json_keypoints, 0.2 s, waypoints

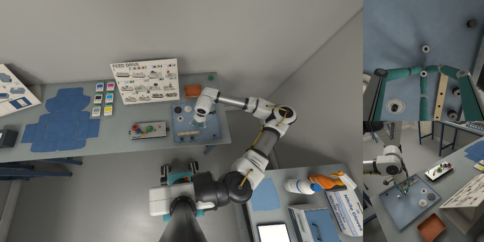R 433 -166 828, 0 0 -100, -90 43 0, 9, tips 0 -11 200, 9 5 200, -10 6 199. Base. Camera 105 -15 1791, 36 -4 -93, -12 -99 0
{"arm": {"points": [432.9, -165.5, 948.4, 446.2, -171.9, 828.4, 419.8, -159.2, 828.4], "thumb": [0.0, -10.7, 199.5], "index": [9.5, 5.4, 199.9], "middle": [-9.8, 6.2, 199.4]}, "base": [0.0, 0.0, 0.000]}

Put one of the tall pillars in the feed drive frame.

{"arm": {"points": [433.1, -164.4, 968.1, 442.2, -168.8, 848.1, 424.2, -160.1, 848.1], "thumb": [0.0, -2.5, 197.1], "index": [-1.3, -1.2, 195.5], "middle": [-0.4, 0.8, 195.8]}, "base": [0.0, 0.1, 0.000]}
